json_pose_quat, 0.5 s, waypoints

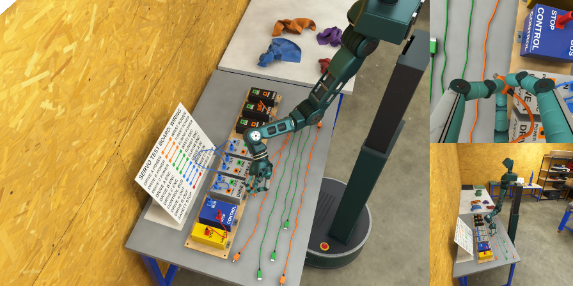R 233 459 117, -2 41 -91, 99 -10 -7, 8, tips 0 -4 145, 13 8 151, -15 9 151. Base. Camera -170 1250 1556, 37 -50 -78, -84 -55 -5
{"arm": {"position": [0.233, 0.459, 0.117], "rotation": [0.166, -0.729, -0.651, -0.133], "gripper": 0.008, "thumb": [0.000, -0.004, 0.145], "index": [0.013, 0.008, 0.151], "middle": [-0.015, 0.009, 0.151]}, "base": [0.000, 0.000, 0.000]}

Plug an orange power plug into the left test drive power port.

{"arm": {"position": [0.256, 0.472, 0.142], "rotation": [0.101, -0.522, -0.818, -0.219], "gripper": 0.020, "thumb": [0.000, 0.009, 0.135], "index": [-0.021, -0.012, 0.122], "middle": [0.020, -0.011, 0.123]}}
